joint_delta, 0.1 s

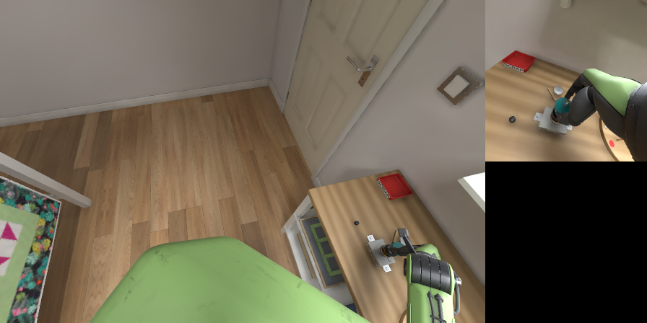R joints -13 30 111 -70 74, 428 -353 118, 20 14 -97, 58 -81 0, 21, tips 15 22 124, 15 72 125, 6 44 71, -10 41 63. Torso joints 870. Base. Camera 108 34 789, 44 26 -86, 51 -86 0

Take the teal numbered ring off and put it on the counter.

R500502503497501485t501516496i502484496m500500497r500500497 B500500500
